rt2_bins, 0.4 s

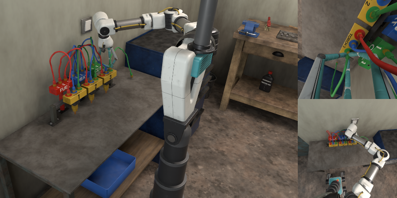R 600 -382 180, -1 -27 -96, 100 -4 0, 7, tips 0 -8 197, 9 5 196, -8 7 199. Base. Camera -290 876 929, 38 -76 -53, -87 -49 8

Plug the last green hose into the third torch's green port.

0 128 129 128 150 126 128 227 128 126 129 131 129 130 126 129 130 128 128 128
